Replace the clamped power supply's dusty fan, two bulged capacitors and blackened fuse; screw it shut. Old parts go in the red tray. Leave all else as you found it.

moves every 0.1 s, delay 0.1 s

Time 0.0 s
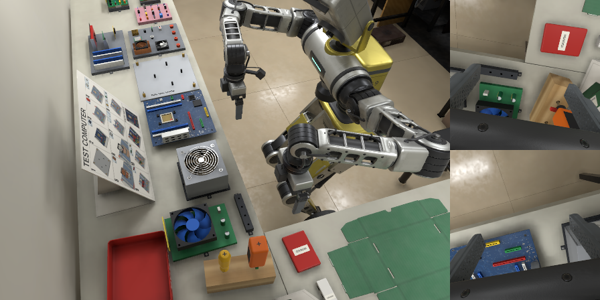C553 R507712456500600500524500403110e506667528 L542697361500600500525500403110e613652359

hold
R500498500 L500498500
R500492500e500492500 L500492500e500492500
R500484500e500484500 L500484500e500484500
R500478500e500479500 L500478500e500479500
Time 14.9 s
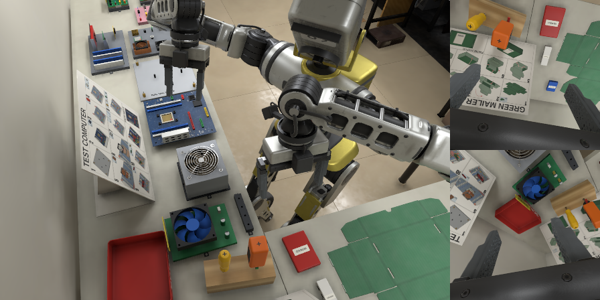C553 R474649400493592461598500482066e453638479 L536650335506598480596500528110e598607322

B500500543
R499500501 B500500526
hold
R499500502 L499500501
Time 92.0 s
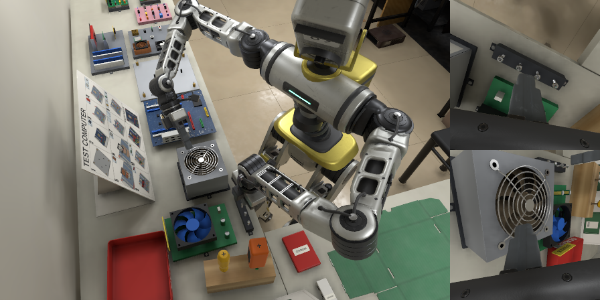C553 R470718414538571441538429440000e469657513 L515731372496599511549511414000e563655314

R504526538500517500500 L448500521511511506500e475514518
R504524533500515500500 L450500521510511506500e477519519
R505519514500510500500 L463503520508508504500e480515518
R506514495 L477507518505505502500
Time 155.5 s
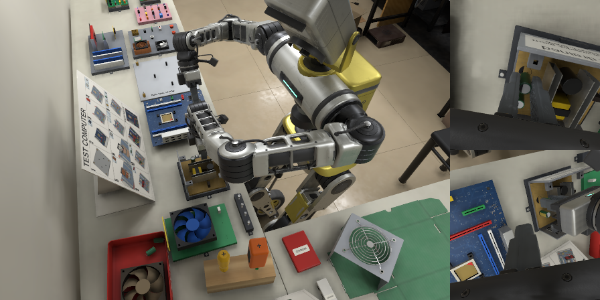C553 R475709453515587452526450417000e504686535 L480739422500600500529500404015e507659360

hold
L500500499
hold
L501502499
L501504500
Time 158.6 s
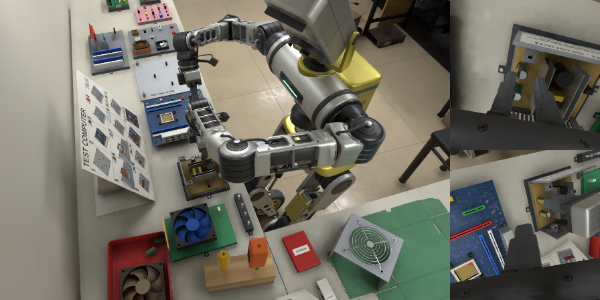C553 R475709453515587452526450417000e504687535 L480734421499600500529501404025e507655356

L508496455500500499496
L508501455
L507503460e516494468
L505508474
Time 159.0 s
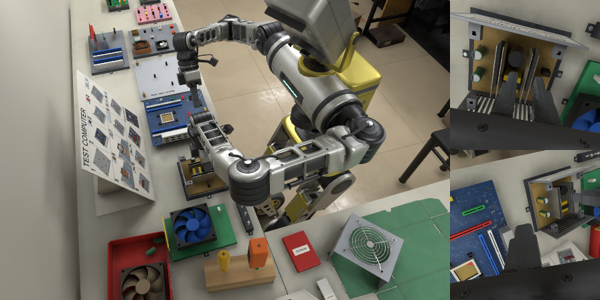C553 R475709453515587452526450417000e504687535 L484730402500600501529501404021e514652339

L502514489
L500520498
L500521500
L500520500
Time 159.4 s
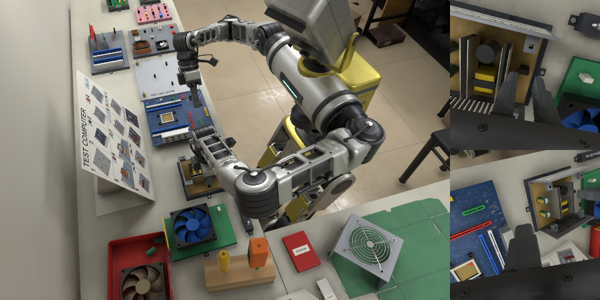C553 R475709453515587452526450417000e504687535 L485735395500600501529501404021e516653335

L500517500
L500510500
hold
hold
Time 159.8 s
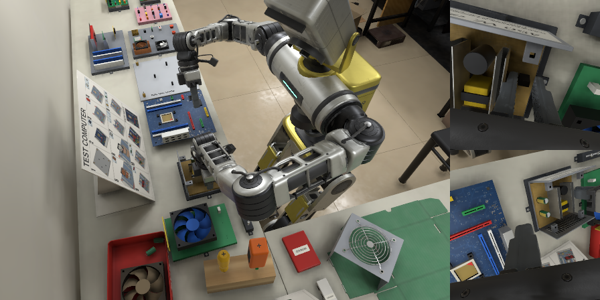C553 R475709453515587452526450417000e504687535 L485742395500600500529500404021e516658336

L500500501500500500480
hold
hold
hold
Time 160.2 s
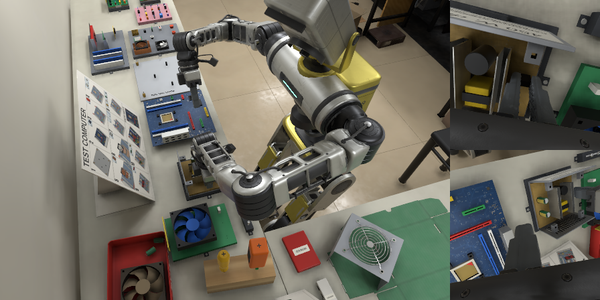C553 R475709453515587452526450417000e504687535 L485742395500600500529500404013e515658336

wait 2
L500494499
L500487499
L500475500
L499465499
L496460495499500501500e505476494
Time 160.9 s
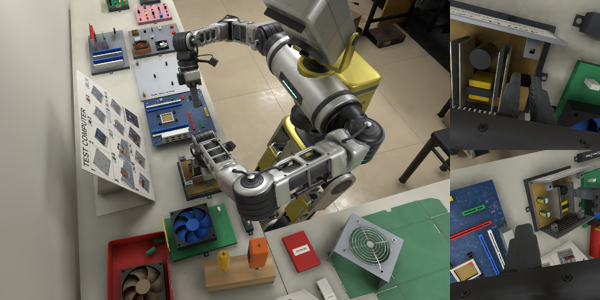C553 R475709453515587452526450417000e504687535 L485737395500600501529501404013e516655335

L489459489499500502500e507473493
L478468479499500504500
L468481468499500505500
L462491462499500506500
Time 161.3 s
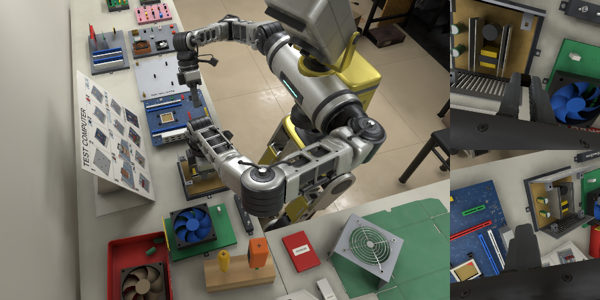C553 R475709453515587452526450417000e504687535 L482722391497600499529500404013e519645331

L461497461498500507500
L462501461498500507500e505502493
L462503461498500507500e503505495
L461505461498500507500e501508497
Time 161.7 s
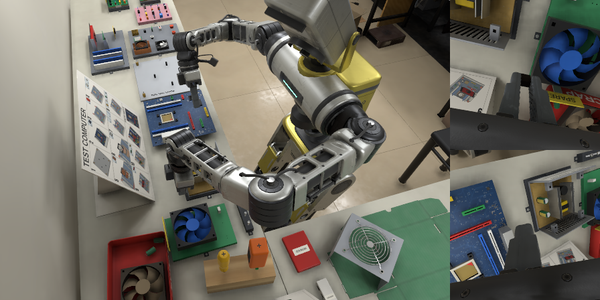C553 R475709453515587452526450417000e504687535 L464719373487599497529501404013e522646327

L461507462499500507500e500508499
L462507462498500507500
L462507462498500507500
L462507462498500507500
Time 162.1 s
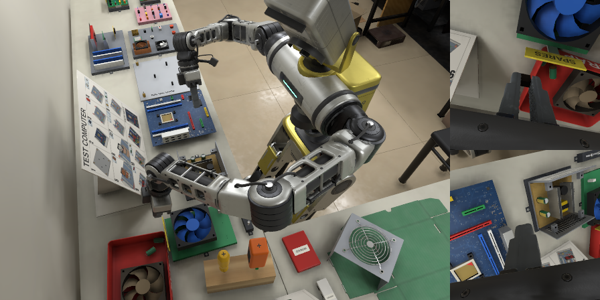C553 R475709453515587452526450417000e504687535 L448721356478597495529501404013e522649327

L463508464499500507500
L468507470499500506500
L476505477499500505500
L487502488499500503500
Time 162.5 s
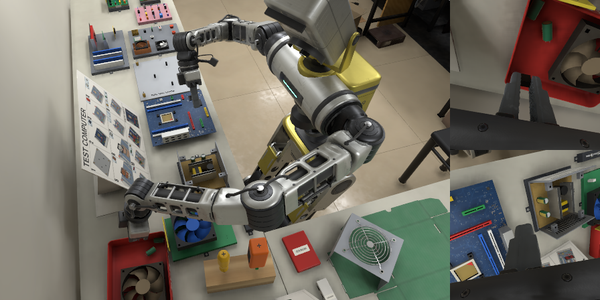C553 R475709453515587452526450417000e504687535 L433724340469595493529502404013e519657330

hold
L499500501
hold
hold
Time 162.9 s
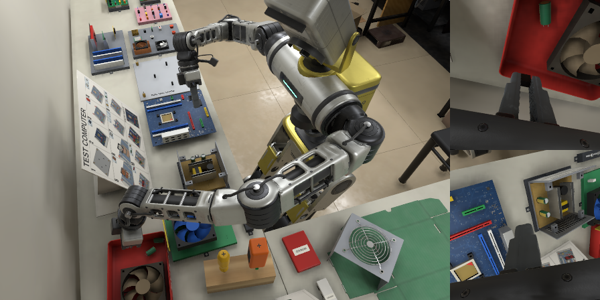C553 R475709453515587452526450417000e504687535 L430725336467594492529502404013e518659332

L500500500
hold
L500507500
L500520501
L500531501e497514507
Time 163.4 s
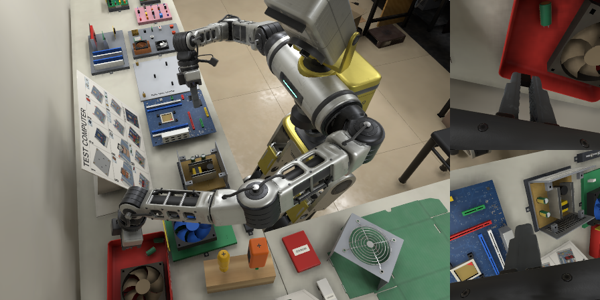C553 R475709453515587452526450417000e504687535 L430727337467594492529502404013e518659332

L500536500
L500532500
L500524500
L500513500500500501510
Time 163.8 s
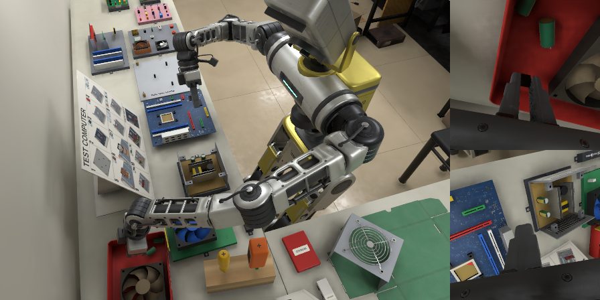C553 R475709453515587452526450417000e504687535 L430741337467594492529502404013e516667336

L500505500
hold
hold
hold
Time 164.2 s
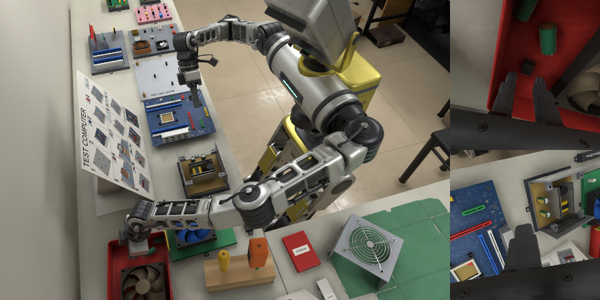C553 R475709453515587452526450417000e504687535 L429743337466594492529502404023e516669337

hold
hold
L500485500
L502469501500500499500
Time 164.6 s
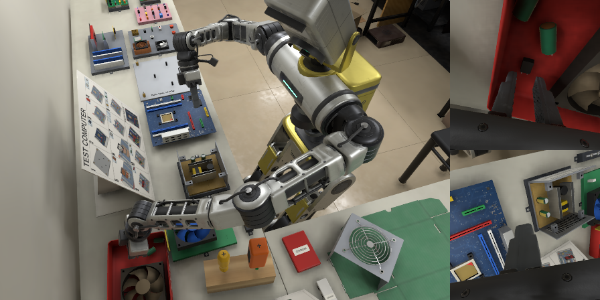C553 R475709453515587452526450417000e504687535 L430743337467594492529502404023e516669337

L513463506500500498500
L526467513501500496500e514469475
Re500501500 L539475519502500494500e517470475
L547482524502500493497e518475477
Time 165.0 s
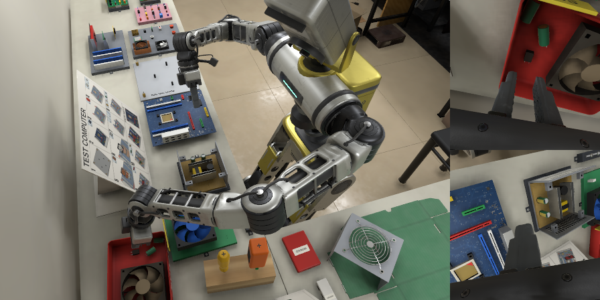C553 R475709453515587452526450417000e504687535 L437728341470595493529502404023e520659329

L550488526502500492500e517481481
L551492526502500491500e515485485
L552497527502500491500e514490487
L552502527502500491500e511495490
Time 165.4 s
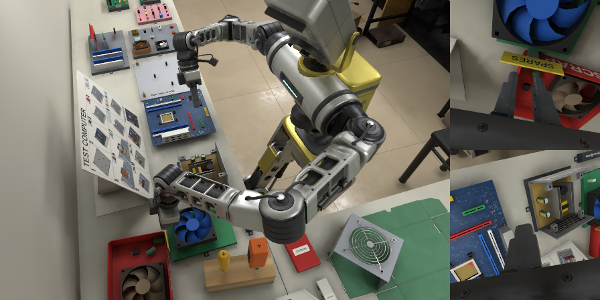C553 R475709453515587452526450417000e504687535 L458723352480598495529501404020e528649320

L551508527502500491500e509497492
L551513526502500492500e506499495
L550516526502500492500
L547518525502500492500
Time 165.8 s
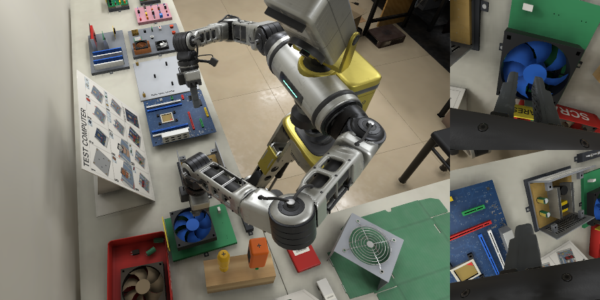C553 R475710453515587452525450417000e504687535 L480727364491600498529500404020e532647317

L538527519502500493500
L526534513
L513531507501500498500
L505523503
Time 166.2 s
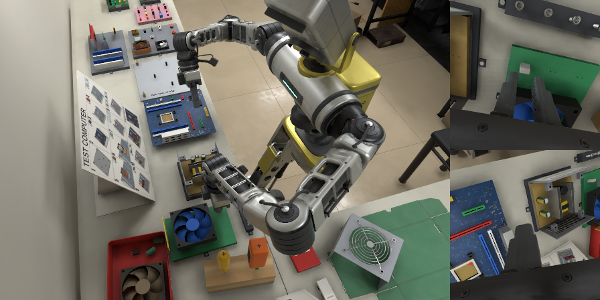C553 R475709453515587452526450417000e504687535 L493737371499600500529500404020e532653316

L500513500
Le496498502
L500500500
L500499500500500500480
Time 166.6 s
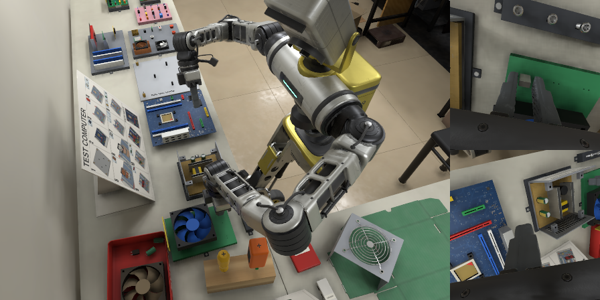C553 R475709453515587452526450417000e504687535 L494743371500600500529500404020e531656317

L500500500
hold
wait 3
L500495500
L500490500
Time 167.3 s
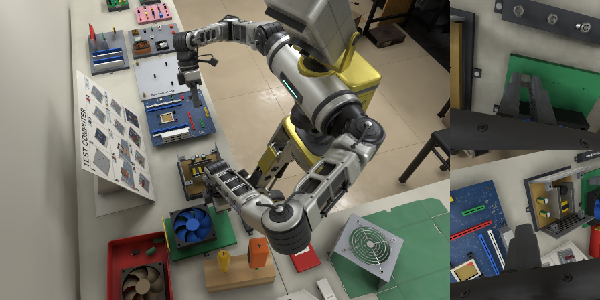C553 R475709453515587452526450417000e504687535 L494743371500600500529501404013e530656317

L499484501
L498482506
L492486522
L486491538
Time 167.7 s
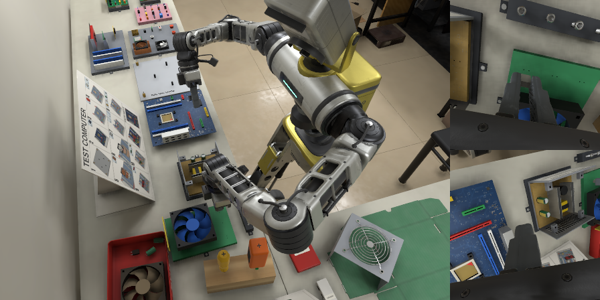C553 R475709453515587452526450417000e504687535 L494737372499600501529501404013e531653317

L483496546
L484500545
L489508533e480506529
L494515518
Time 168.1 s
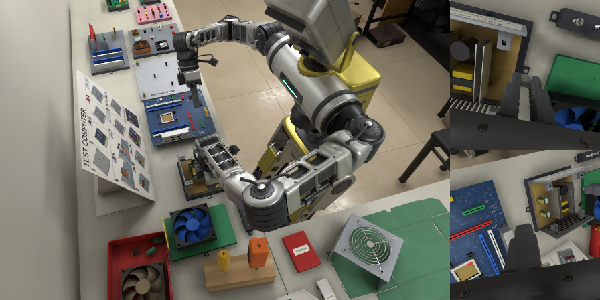C553 R475709453515587452526450417000e504687535 L488735388500600500529500404013e519655330

L497512506
hold
L500500500
hold
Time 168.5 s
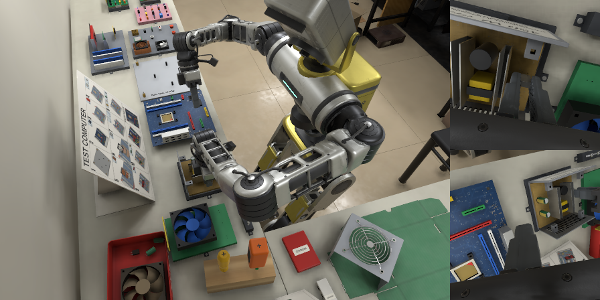C553 R475709453515587452526450417000e504687535 L485739395500600500529501404013e516657335

hold
L501503500
L501505500
L500507500
L500508500
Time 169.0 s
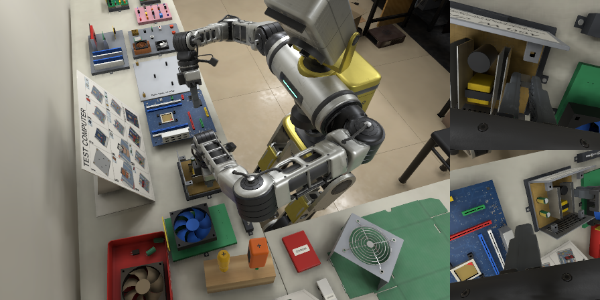C553 R475709453515587452526450417000e504687535 L486740395500600500529501404013e516657335

L500509500
L500511499
hold
hold
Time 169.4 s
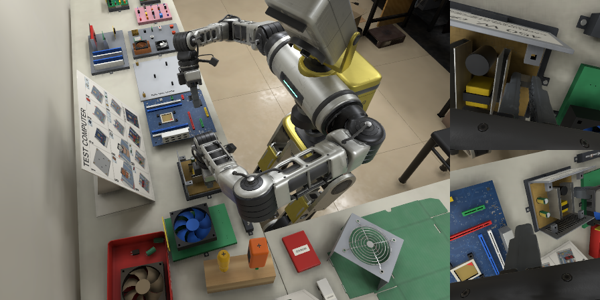C553 R475709453515587452526450417000e504687535 L486742395499600500529501404013e516659335

hold
L500503499
L500500499
L500499499
hold
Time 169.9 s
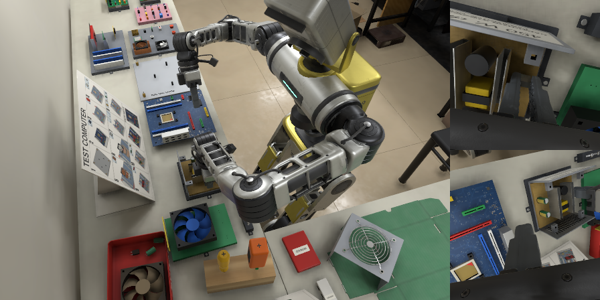C553 R475709453515587452526450417000e504687535 L486742395500600501529501404013e516659335

hold
L500499499499500500510
L500499499499500500507
hold
hold
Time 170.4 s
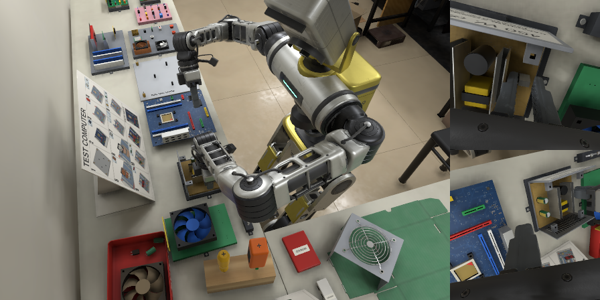C553 R475709453515587452526450417000e504687535 L486742395500600500529500404020e516659335

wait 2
R499502486501500500500 L500482501
R498505472503500501500 L500464499
R496507461504500501500 L499460490502500500500
R495508454505500501500e464528451 L498467480503499499500e515481479
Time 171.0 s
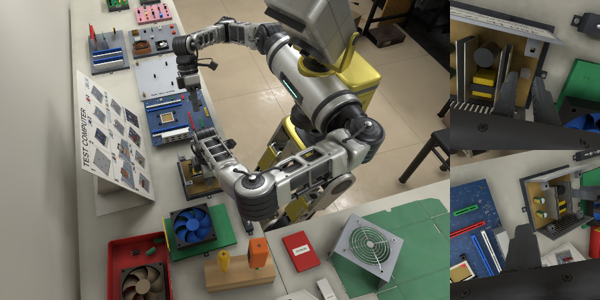C553 R474710447514588454526452416000e499688531 L486734395499600500529500404020e517654334

R495507449505500502500 L496481467504499498500e521488472
R496507449505500502500 L495495456505500497480
R496508450505500502500e472507448 L495502452506500497500
R496508450505500502500e474499451 L495503452506500498500
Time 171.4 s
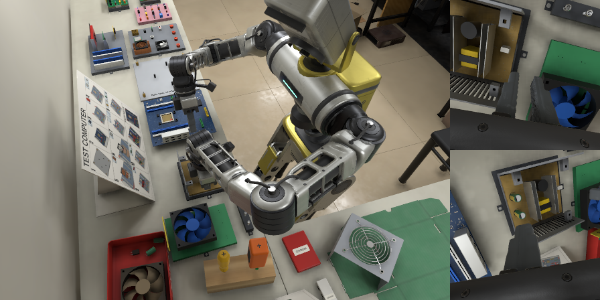C553 R472714426513591461527459413000e484698508 L484725381502600506530505405002e525650323

R495508451505500502500 L495503452506499498500
R495508451505500502500 L495502452506499498500
R495508451505500502500 L495502452506500498500
R495508451505500502500 L495502452506500498500
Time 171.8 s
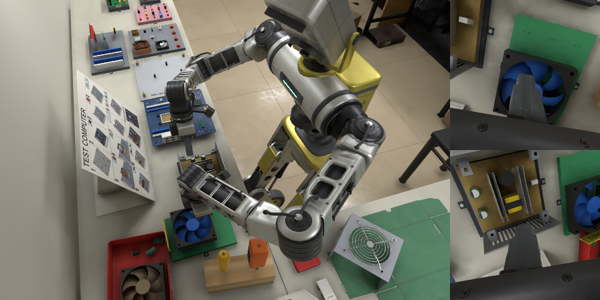C553 R471717407510594468528466410000e475698485 L483726363504599514531512406000e537653312

R495508451504501501500 L495504453506499498500e513506491
R496510452504501501500 L495508457505499498500e509506495
R496517460503500501500 L497515471503500499500e501509499
R497525470502500501500 L499521487
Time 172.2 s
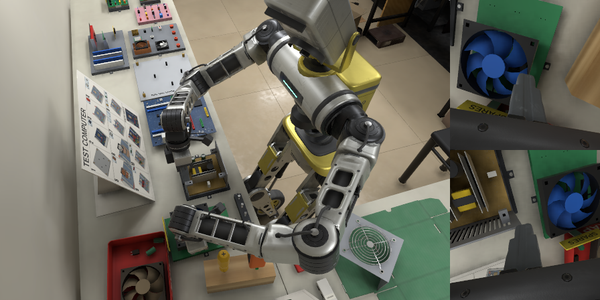C553 R469721383507597476528475407000e473694463 L481728340507597525532521408000e544657308

R498529485 L499515498500500500500
R499528496500500500500
R499518501
L500500500
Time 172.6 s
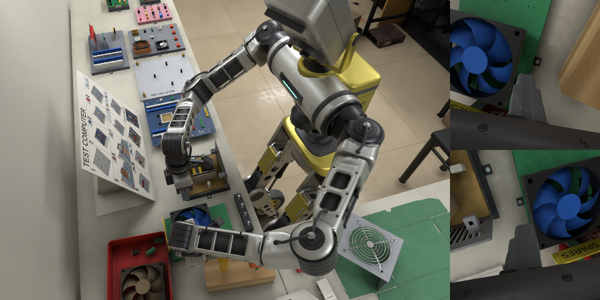C553 R469732375506598479529478407000e476696456 L480734337508596526532522408000e543660308

R500501500
hold
R500501500 L500501500
R501508498 L499508503
R502515496 L499515505500501500500
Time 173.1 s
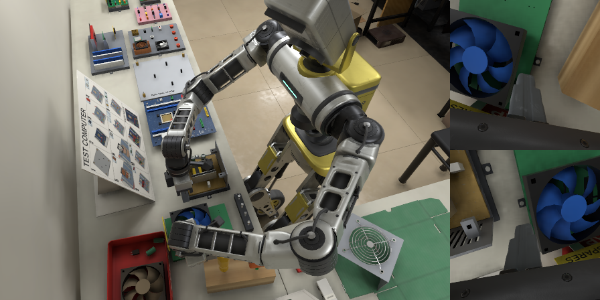C553 R468734375507597479529478407000e476696456 L480734337508596526532522408000e544660308

R502518496e508508498 L499518505
R501516497 L499516504
R501510497 L499509504
R501503496 L499504504
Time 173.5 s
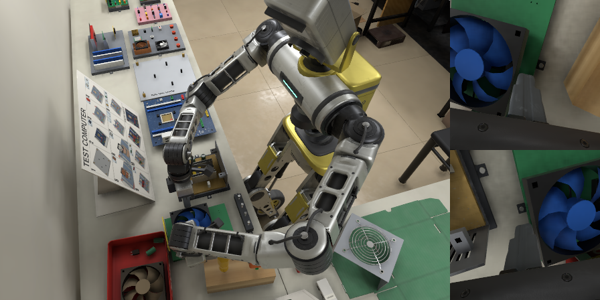C553 R469741374507597479529478407000e479699455 L480741339508596526532522408000e541663310

R502500496 L498500504
R501499496 L499500504
R501499496499500500500
L499500504501500500500
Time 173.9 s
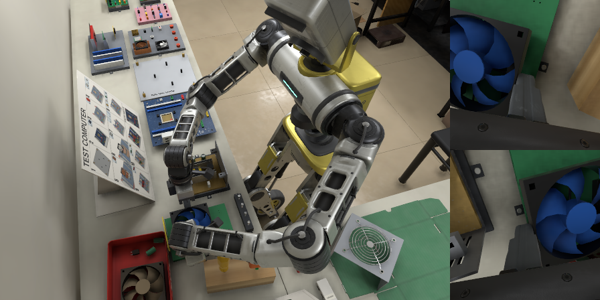C553 R469742373506598479529478407000e479699454 L480742340508596525532522408000e541663310

hold
hold
R502491497 L499491504
R502481497 L499481504
R501468497 L498468503
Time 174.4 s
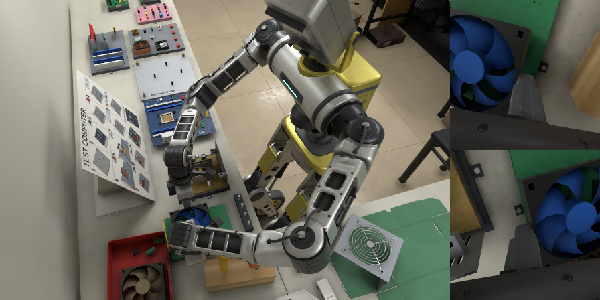C553 R469742373506598479529478407000e479698454 L480741340508596525532521408000e541663310

R502459498 L499459505
R502457506e492488502 L500457513e503479498
R504461517e491492511 L502462524e499480500
R505476531e488493529 L503476538e494487504
